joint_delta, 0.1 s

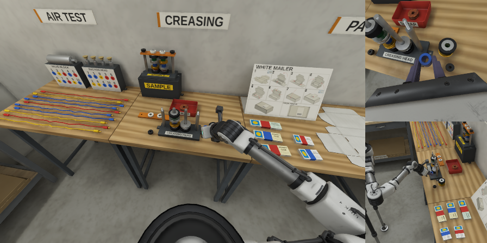R joints 85 83 -93 135 59 -53 -145, 712 -41 953, 65 27 -71, 38 -93 -1, 29. Torso joints 662. Base. Head 8 45. Camera 250 11 1456, 70 10 -71, 14 -99 0

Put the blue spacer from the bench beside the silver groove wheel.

R471544574511577474511471 B500500500
